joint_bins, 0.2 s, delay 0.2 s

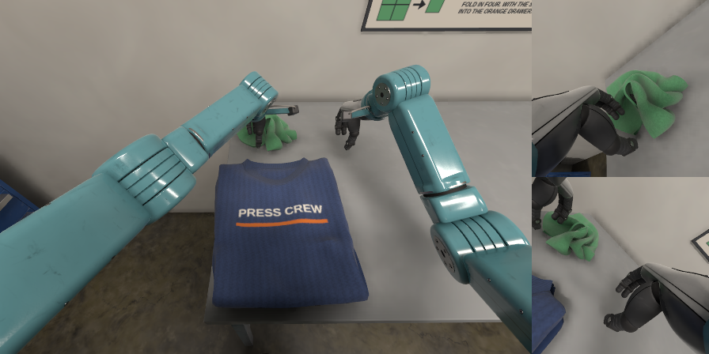R joints 59 17 -22 83 23 -86 15, 659 -211 904, 1 0 -100, 100 9 1, 46, tips 15 17 124, 21 78 125, 4 78 125. L joints 83 -12 -53 27 17 -67 54, 716 32 862, 0 0 -100, -97 -26 0, 50, tips 15 -14 124, 21 -79 125, 4 -80 125. Torso joints 245. Base. Head 0 49. Camera 172 0 1297, 66 0 -75, 0 -100 0

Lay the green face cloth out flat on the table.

128 128 128 128 128 128 128 121 128 128 128 128 128 128 128 128 128 128 128 128 129 128 127 128 133 128 128 128 128 128 128 128 128 128 128 128 128 128 128 128
